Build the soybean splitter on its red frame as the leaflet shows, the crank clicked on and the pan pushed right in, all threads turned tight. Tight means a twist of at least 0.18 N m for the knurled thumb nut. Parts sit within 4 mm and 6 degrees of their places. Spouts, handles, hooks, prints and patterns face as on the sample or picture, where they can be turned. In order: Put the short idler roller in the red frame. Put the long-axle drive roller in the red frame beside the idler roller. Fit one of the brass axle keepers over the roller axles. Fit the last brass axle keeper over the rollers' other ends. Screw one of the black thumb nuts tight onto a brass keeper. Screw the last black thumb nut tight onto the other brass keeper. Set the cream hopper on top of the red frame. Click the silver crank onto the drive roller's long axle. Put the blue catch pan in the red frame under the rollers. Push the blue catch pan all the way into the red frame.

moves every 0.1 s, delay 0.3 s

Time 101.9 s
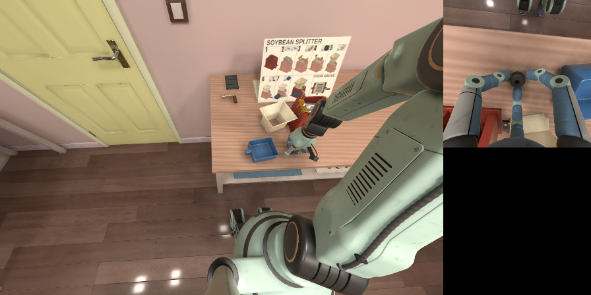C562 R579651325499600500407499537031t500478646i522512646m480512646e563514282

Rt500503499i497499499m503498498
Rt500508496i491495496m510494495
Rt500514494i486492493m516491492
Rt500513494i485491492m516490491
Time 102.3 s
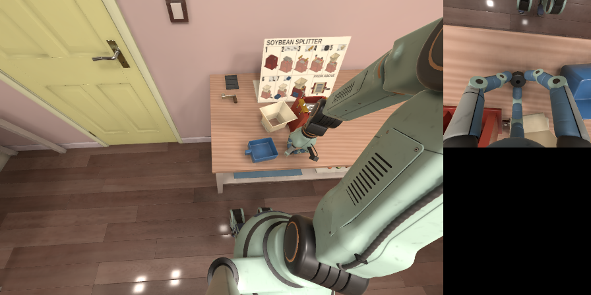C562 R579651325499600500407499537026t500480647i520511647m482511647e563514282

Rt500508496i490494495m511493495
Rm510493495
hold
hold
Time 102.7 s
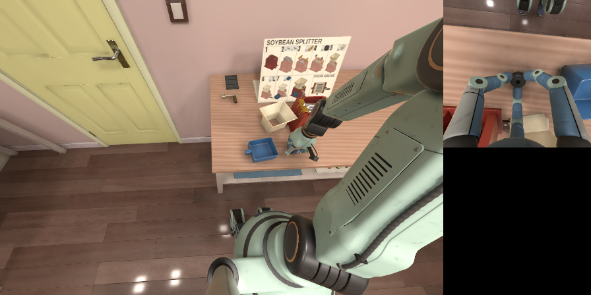C562 R579651325499600500407499537023t500482646i519510646m484510646e563514282

R500493500
R501484501500499499500
R505475507503492498500
R510467514507484497500
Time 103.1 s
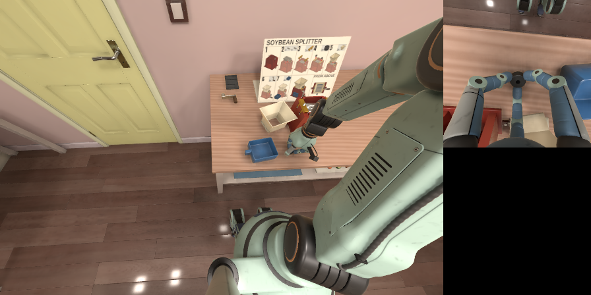C562 R579651325499600500407499537023t500482646i519510646m484510646e563514282

R514463519509479496500
R514463522509476494500
R513464525507474494500
R512464526505473494500t500510496i488494494m512492494
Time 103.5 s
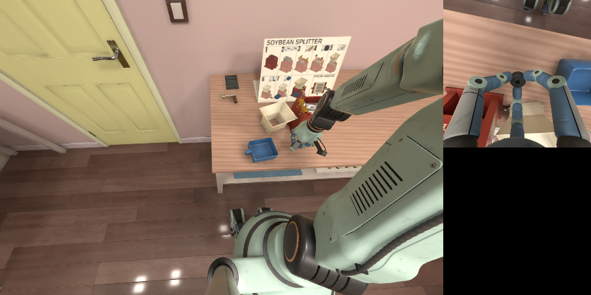C562 R582641328501600505403500525023t500482646i519510646m484510646e560510274

R510465528503473494500t500511495i486493493m513491493
R508467529500473494500t500512495i485492493m515490492
R506473529497473495500
R504479529495473496500
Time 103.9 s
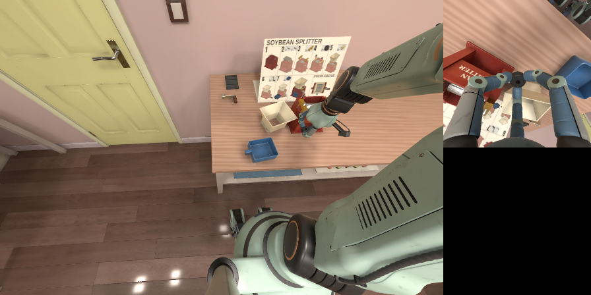C562 R587625339505598518401508487023t500482646i519510646m484510646e558507266

R502485530493474498500
R501492530491475499500t500510496i488494494m512492494
R500498528491477500500t500508496i490495495m510493495
R499501524491480501500
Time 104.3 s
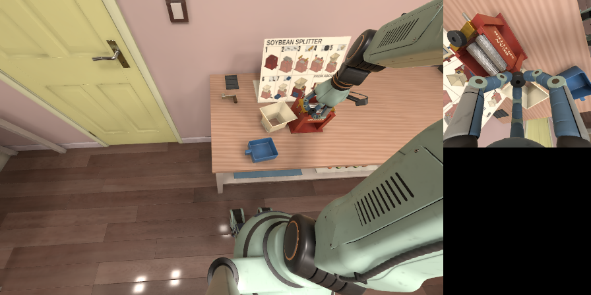C562 R590612352505599516416513447023t500482646i518510646m484509646e560509270

R499502517493486501500
R499502510496491501500
hold
R500500501
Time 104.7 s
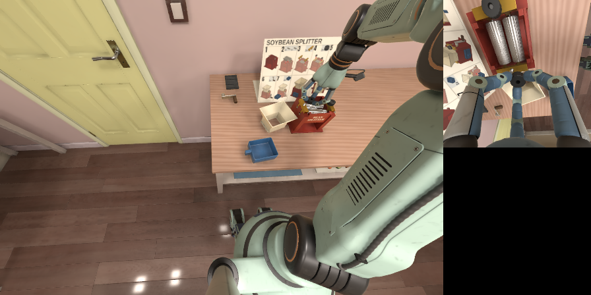C562 R590610363502600503440504420023t500481646i518510646m484509646e563515284

hold
hold
R501506501499500501500
R501511502
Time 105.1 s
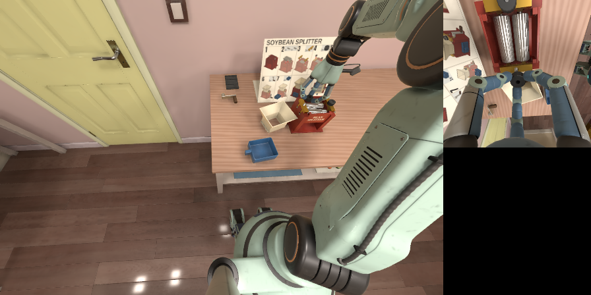C562 R590611366500600500446500416023t500481646i518510646m484509646e565518288

R501513502
R500513501
R499511500
R500508500
